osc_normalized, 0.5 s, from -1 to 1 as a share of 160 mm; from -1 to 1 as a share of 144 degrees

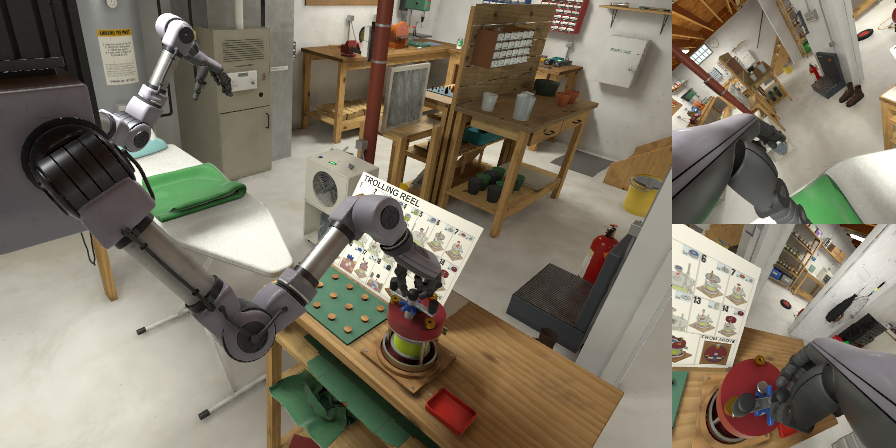R 551 -470 212, 0 0 -100, 80 -59 0, 19, tips 15 30 124, 22 64 125, 5 64 125, -11 40 62, -27 38 56. L 593 425 416, 0 0 -100, -100 0 0, 96, tips 15 12 123, 26 -105 124, 5 -106 125, -16 -106 122, -40 -102 103. Base. Camera -107 -871 805, 61 61 -51, 73 -68 7

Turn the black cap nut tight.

[-0.015, 0.003, -0.004, 0.003, 0.001, 0.428, 0.62, 0.000, -0.015, 0.000, 0.000, 0.000, 0.000, 0.000, 0.008, 0.005, 0.000, 0.000, 0.012, 0.000, -0.003, 0.009, 0.000, 0.000, 0.000, 0.000, 0.000, 0.000, -1.00, 0.000, 0.000, 0.000, 0.000, 0.000, 0.000, 0.000, 0.000, 0.000, 0.000, 0.000, 0.000, 0.000, 0.000, 0.000, 0.000, 0.000, 0.000]
